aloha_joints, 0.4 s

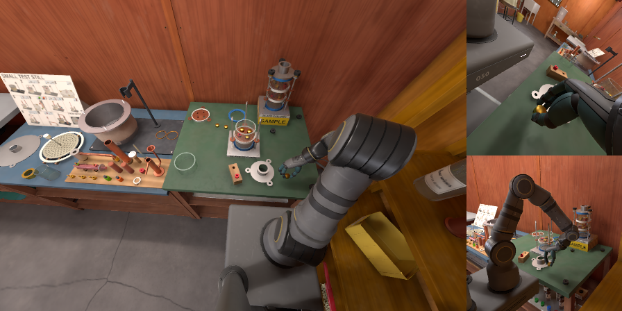R joints 16 19 -13 123 34 71 -134, 308 -50 64, -20 1 -98, 4 100 0, 15, tips 13 24 105, 18 50 105, 3 53 105. Torso joints 508. Base. Camera 9 163 666, 54 3 -84, 6 -100 0
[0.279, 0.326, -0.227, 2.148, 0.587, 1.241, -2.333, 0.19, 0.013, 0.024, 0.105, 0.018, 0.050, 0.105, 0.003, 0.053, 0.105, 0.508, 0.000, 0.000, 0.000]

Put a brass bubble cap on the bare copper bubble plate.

[0.272, 0.241, -0.233, 2.134, 0.554, 1.317, -2.270, 0.01, 0.014, 0.033, 0.102, 0.018, 0.044, 0.103, 0.003, 0.049, 0.103, 0.508, 0.000, 0.000, 0.000]
